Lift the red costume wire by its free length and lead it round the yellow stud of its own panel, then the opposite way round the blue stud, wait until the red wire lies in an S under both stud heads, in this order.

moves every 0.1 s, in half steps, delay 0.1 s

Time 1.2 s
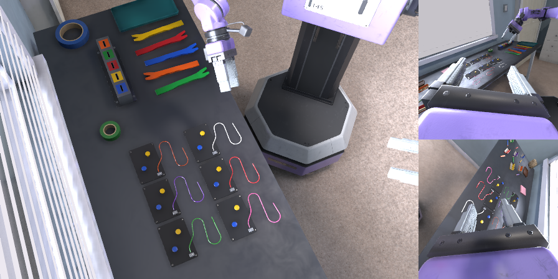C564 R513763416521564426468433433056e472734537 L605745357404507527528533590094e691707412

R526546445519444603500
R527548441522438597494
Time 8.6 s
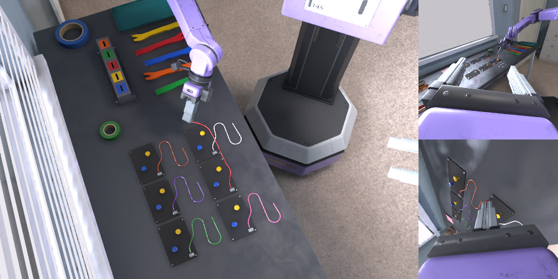C564 R481799412473582450540557572001e469735517 L605745357404507527528533590094e691707412

R415474384516442547500e506496418
R431474375514440545500
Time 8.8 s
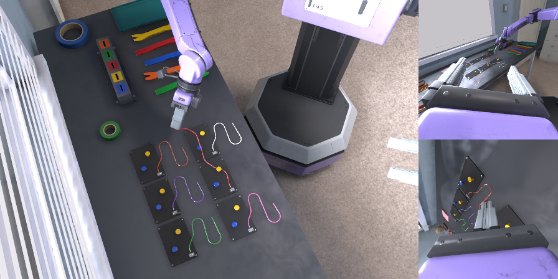C564 R470797403470581449516557581001e469734513 L605745357404507527528533590094e691707412

R450476366514440543500
R468478362514440541500
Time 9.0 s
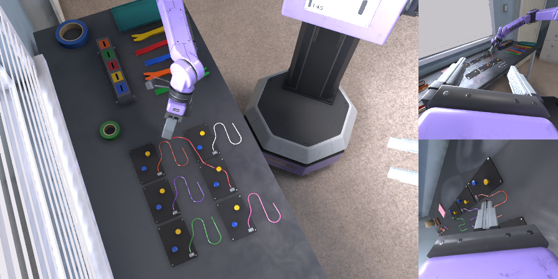C564 R464795394468579448496554584001e470734506 L605745357404507527528533590094e691707412

R488480357514440541500e539502382
R506480358514438539500
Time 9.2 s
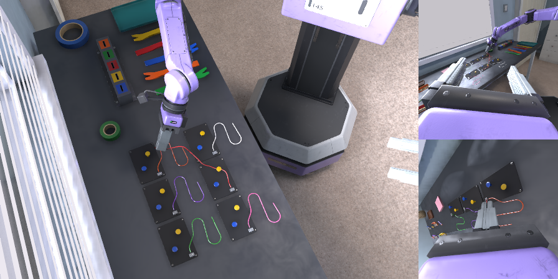C564 R461793383469578446477549584001e472733497 L605745357404507527528533590094e691707412

R526482359512438539500
R542482362512438537500
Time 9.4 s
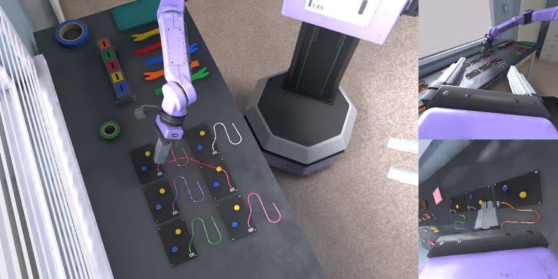C564 R461792375469578445463543582001e475734488 L605745357404507527528533590094e691707412

R562484365510438536500
R578486371510438534500
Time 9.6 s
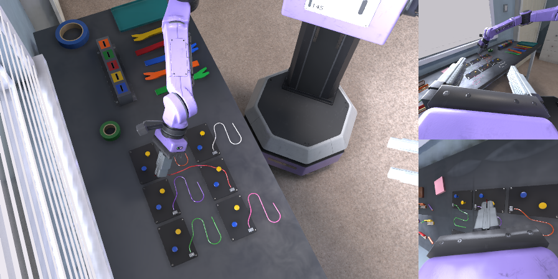C564 R464791362472577442442534574000e480734478 L605745357404507527528533590094e691707412

R597486382510438534500e597518396
R611486393511438533500e602522410
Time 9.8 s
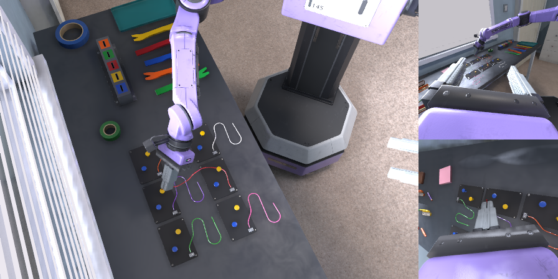C564 R469790352474576441427525564000e486735469 L605745357404507527528533590094e691707412

R628488408509440532500
R640494422509440530500
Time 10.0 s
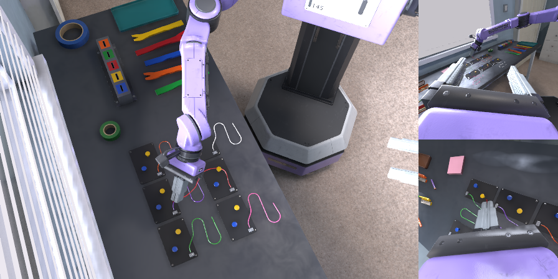C564 R475789345477576439418519555000e494736462 L605745357404507527528533590094e691707412

R651498441507442530500
R654504457507444528500
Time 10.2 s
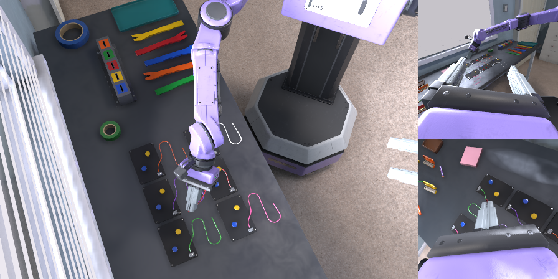C564 R488788337481576438408508538000e501737456 L605745357404507527528533590094e691707412

R645516474505448524500
R633526486503454522500e531510487
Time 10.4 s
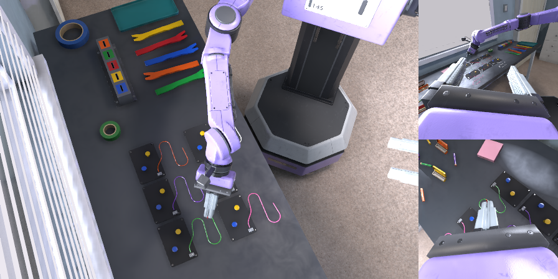C564 R500788334485576437403500523000e507737453 L605745357404507527528533590094e691707412

R610534495501462518500e521518489
R590536500501470514500
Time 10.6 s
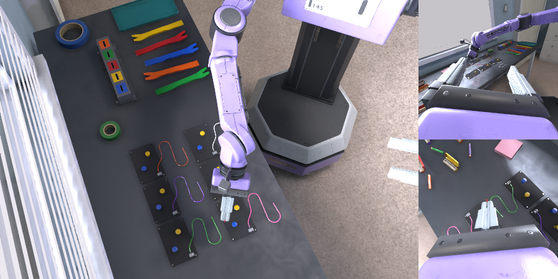C564 R508790333488576436401495514000e510737451 L606745357404507527528533590094e691707412

R560526501
R532516501500490504500
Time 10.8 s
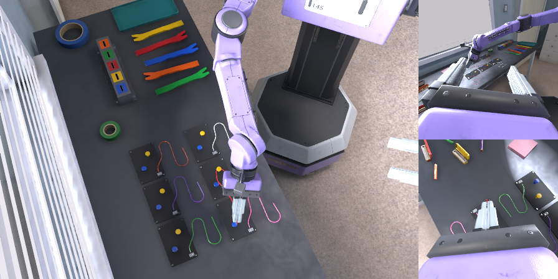C564 R517793332491576435401490503000e511739451 L605745357404507527528533590094e691707412

R512506501
hold
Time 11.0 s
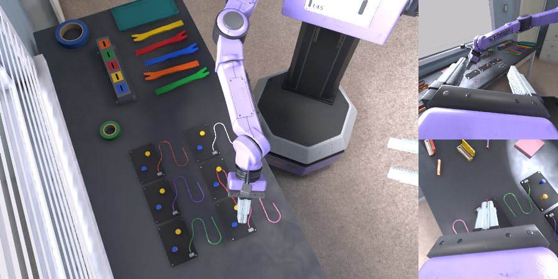C564 R519794332491576435401489500000e512740450 L605745357404507527528533590094e691707412

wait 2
R502502496
R502504494
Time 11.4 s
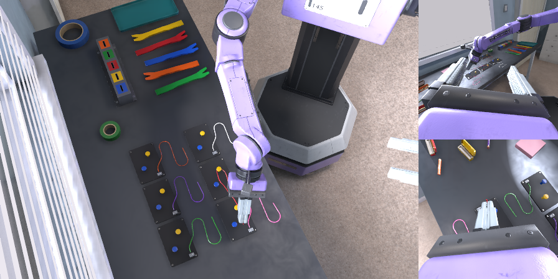C564 R520795332492576435401489500000e512740450 L605745357404507527528533590094e691707412

R502506490
R502508490
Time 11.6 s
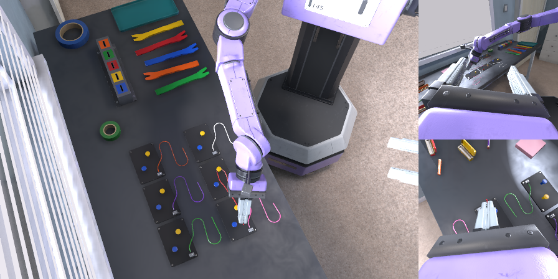C564 R520795332492576435401489500000e513740450 L605745357404507527528533590094e691707412

R503508488
R501508488
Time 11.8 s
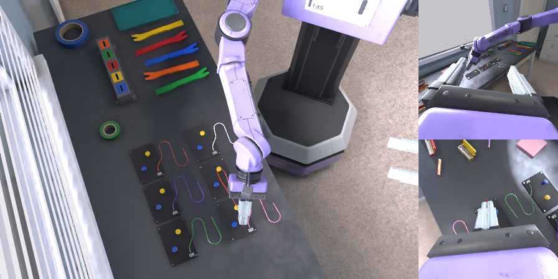C564 R520795331492576435401489500000e514741449 L605745357404507527528533590094e691707412

R503506488
R503506488
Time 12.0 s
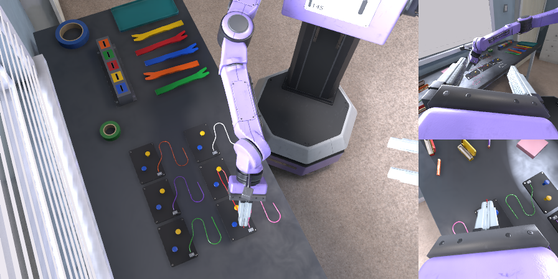C564 R520796331492576435401489500000e516741449 L605745357404507527528533590094e691707412

R505506486
R500498500
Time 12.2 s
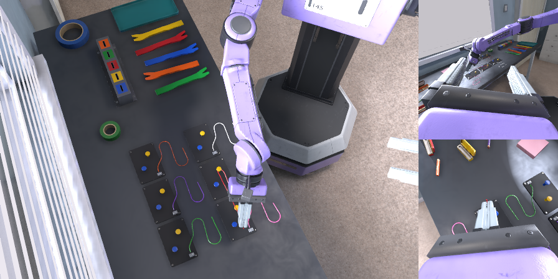C564 R520797330492576435401489500000e518742448 L605745357404507527528533590094e691707412

hold
hold
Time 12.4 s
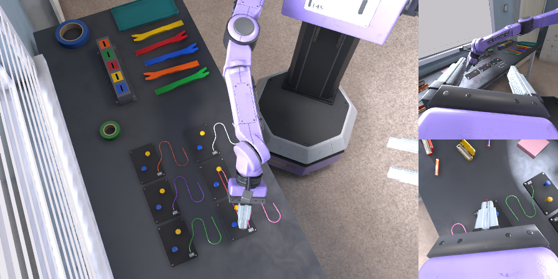C564 R520797330491576436401489500000e520743448 L605745357404507527528533590094e691707412

R502498502
L500500500
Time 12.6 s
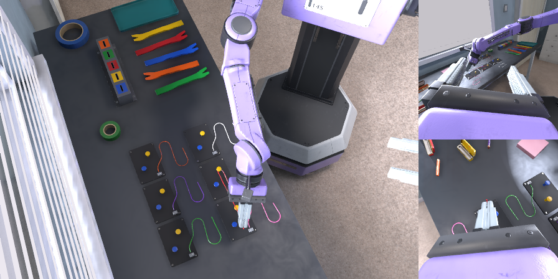C564 R520797330492576435401489500000e518742448 L605745357404507527528533590094e691707412

hold
R500502496498500500500
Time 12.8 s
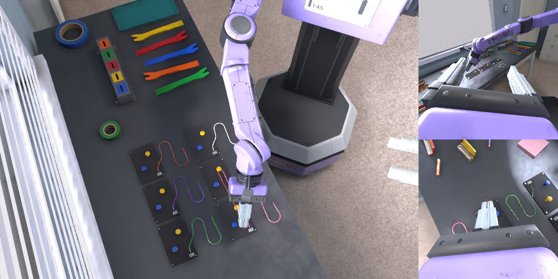C564 R520797330492576435401489500000e517742448 L605745357404507527528533590094e691707412

R498512492490500502500
R493524486480500503500
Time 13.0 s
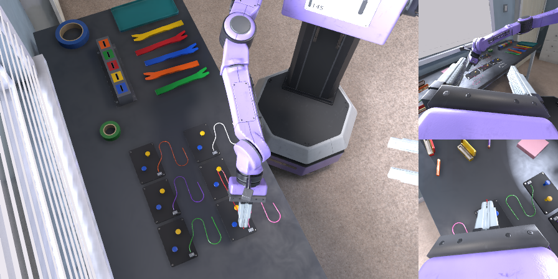C564 R520796330492576435401489500000e517742448 L606745357404507527528533590094e691707412

R479532483468502505500
R469532483462502506500
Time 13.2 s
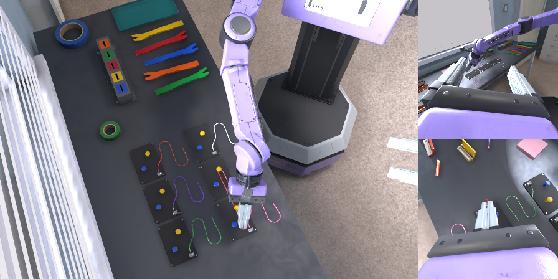C564 R519798329491573433401488501000e517742449 L605745357404507527528533590094e691707412

R459526484460502508500
R459520486462500508500
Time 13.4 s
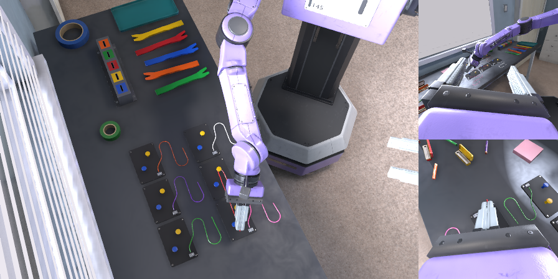C564 R517800328489567426401486503000e514744450 L605745357404507527528533590094e691707412

R462518488470500509500
R466522490478498507500
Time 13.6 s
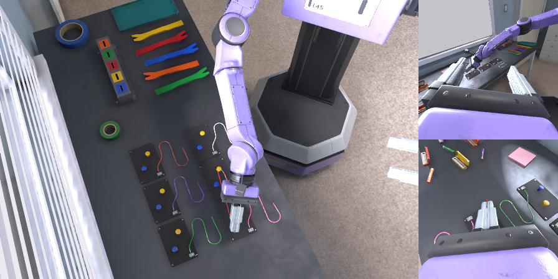C564 R513802327486558420401484505000e512745451 L605745357404507527528533590094e691707412

R468522493484500505500
R466522492490502506500
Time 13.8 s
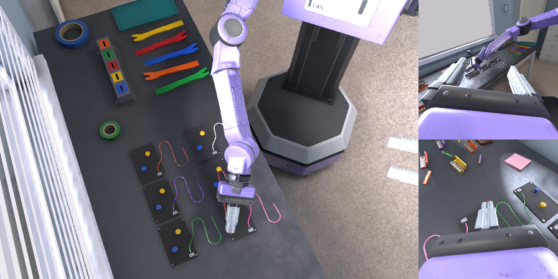C564 R511803327485553416402482506000e511746452 L605745357404507527528533590094e691707412

R462516492
R454510494496504506500
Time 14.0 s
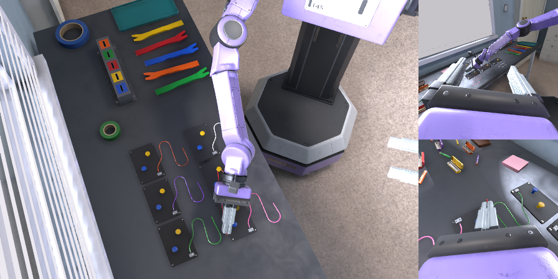C564 R509805327485550415402481507000e511748452 L605745357404507527528533590094e691707412

R446502496498504506500
R434496501498506506500e494510502
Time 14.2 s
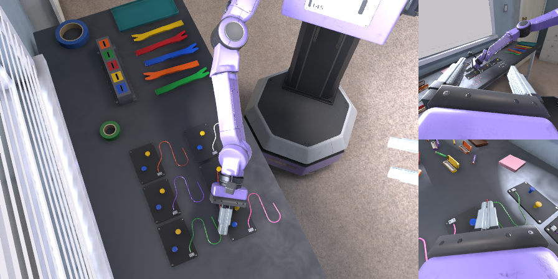C564 R505806327483549414402480508000e512749452 L605745357404507527528533590094e691707412

R422492507498512498500e484506507
R409488518496518490500
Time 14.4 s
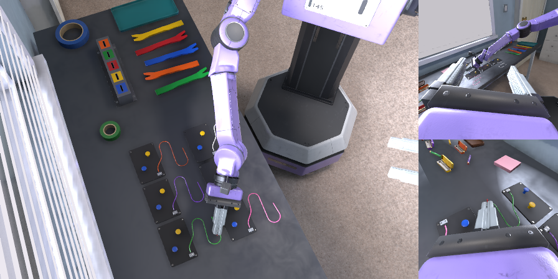C564 R501806327481548415403478509000e512750452 L606745357404507527528533590094e691707412

R398486534497526480500
R392484549499532472500
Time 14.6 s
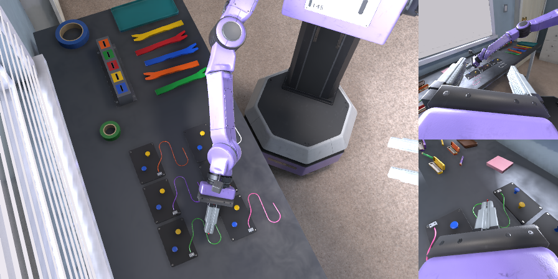C564 R495805328479549415403480513000e510750453 L606745357404507527528533590094e691707412

R391486565506538464500e420472544
R396488577512542458500e419472554
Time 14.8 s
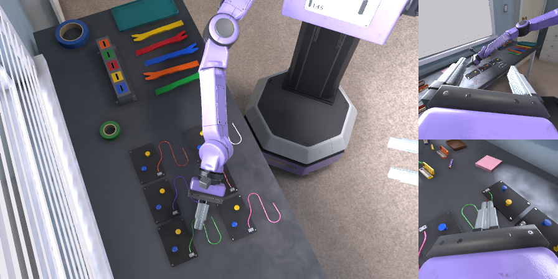C564 R487804331475549417403486520000e504748456 L606745357404507527528533590094e691707412

R410492588518544455500
R424496597522544451500 L500500500
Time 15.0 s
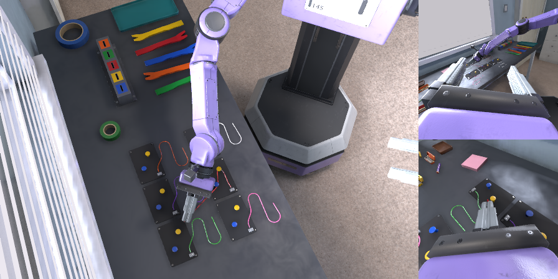C564 R481804335473552419404493528000e498746460 L605745357404507527528533590094e691707412

R439498603522544451500
R453500612518546449500
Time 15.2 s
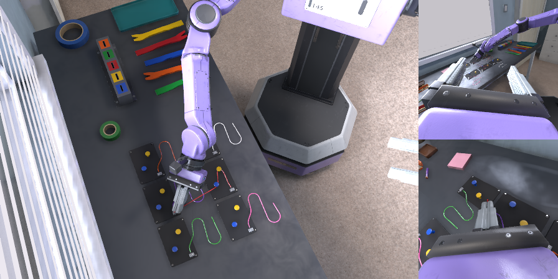C564 R473803344470561427409506541000e492744464 L606745357404507527528533590094e691707412

R469500619512550450500e432474579
R484500625506554452500e434480589
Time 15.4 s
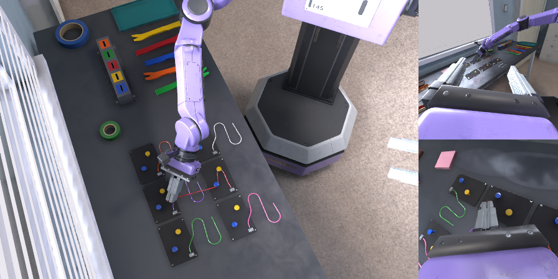C564 R469803352471569434416515552000e487741469 L606745357404507527528533590094e691707412

R502500630498556454500e436484599
R520500631494556456500e441488605
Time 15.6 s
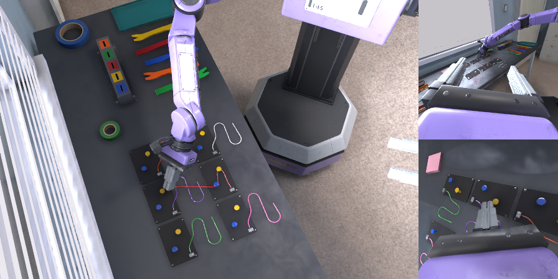C564 R468803361472574439427524563000e482739476 L605745357404507527528533590094e691707412

R540498626490556456500
R559496619488554455500
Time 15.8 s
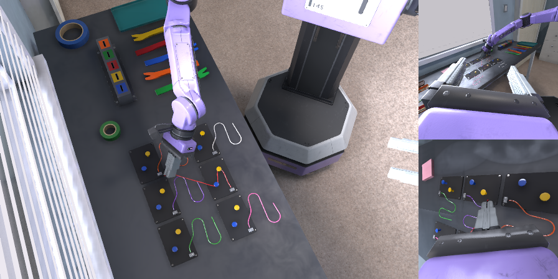C564 R469803371472576442440534573000e477738484 L605745357404507527528533590094e691707412

R575496605488552455500
R588498592488548455500
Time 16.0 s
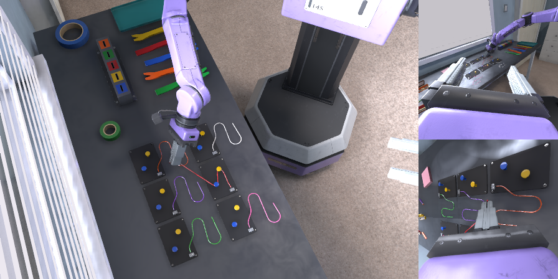C564 R473803380473577443456542579000e474738492 L606745357404507527528533590094e691708412

R593502574490544458500e488502544
R592506558492538462500e493506528
